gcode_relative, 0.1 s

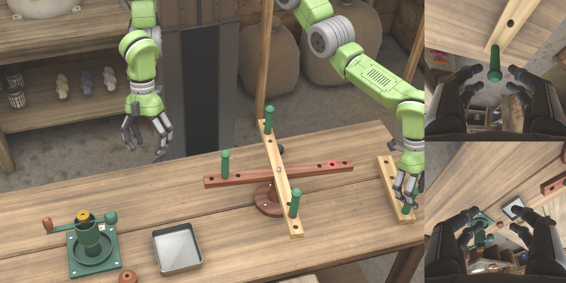R 423 -260 1002, 34 -6 -94, 58 80 16, 55, tips 19 -35 146, 18 36 147, -18 35 146, -18 -35 147. L 695 386 908, 35 11 -93, -29 96 0, 44, tips 18 30 147, 18 -30 146, -18 -30 147, -18 30 147. Base. Camera 1383 -349 2003, -67 18 -72, 26 97 0

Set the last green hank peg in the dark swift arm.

T1 G91 G1 X0.0 Y0.0 Z0.0 A0.0 B0.0 C0.0 S55.0
T2 G91 G1 X0.0 Y0.0 Z0.0 A0.0 B0.0 C0.0 S42.4
T2 M100 (thumb) 0.0 -2.5 0.1
T2 M100 (index) 0.0 3.0 0.1
T2 M100 (middle) 0.0 3.1 0.0
T2 M100 (ring) 0.0 -3.1 0.0
